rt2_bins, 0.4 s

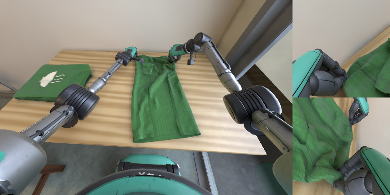R 734 -146 849, 42 -10 -90, 30 95 3, 0, tips 16 36 125, 21 52 126, 3 51 127, -12 47 122, -27 49 109. L 814 124 814, 53 -4 -85, -84 14 -53, 0, tips 15 -51 121, 22 -53 126, 4 -46 125, -12 -47 122, -28 -49 109. Base. Head 3 46. Camera 149 4 1249, 57 4 -82, 5 -100 -1

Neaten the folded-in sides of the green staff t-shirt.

0 142 123 124 127 126 128 255 128 128 128 128 128 128 128 128 128 128 128 128 128 128 128 128 128 128 128 128 128 255 128 128 128 128 128 128 128 128 128 128 128 128 128 128 128 128 128 128 128 128
